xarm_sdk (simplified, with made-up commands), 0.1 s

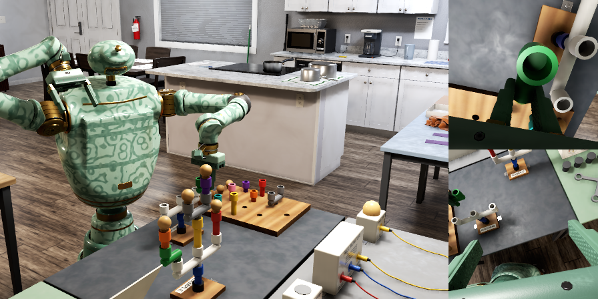R 291 -204 459, 60 14 -78, 23 -97 0, 110. L 489 156 168, 1 -3 -100, -94 -35 0, 21. Base. Camera 1771 -721 781, -77 57 -30, 59 81 1
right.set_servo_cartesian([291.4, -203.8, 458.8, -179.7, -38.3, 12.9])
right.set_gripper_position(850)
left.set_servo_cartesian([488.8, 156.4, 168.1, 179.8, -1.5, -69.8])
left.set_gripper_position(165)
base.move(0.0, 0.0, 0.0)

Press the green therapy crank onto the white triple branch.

right.set_servo_cartesian([291.1, -203.5, 459.0, -179.7, -38.4, 12.9])
left.set_servo_cartesian([484.0, 103.5, 180.6, 179.7, -2.1, -69.7])
left.set_gripper_position(0)
base.move(-0.1, 0.0, 0.0)
